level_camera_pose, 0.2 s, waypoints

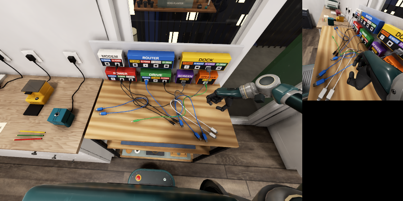R 310 543 306, -28 92 -27, -78 -6 62, 9, tips 17 30 106, 18 64 108, 6 43 74, -10 40 66, -21 39 59. Base. Head 3 57. Camera 666, 0 84 54, 100 0 0
R577636327472592473422494562009t500500500i500500500m500500500r500500500l500500500 B500500500 E500500

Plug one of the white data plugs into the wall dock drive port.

R578638325477592468413495548010m500500501 E499500
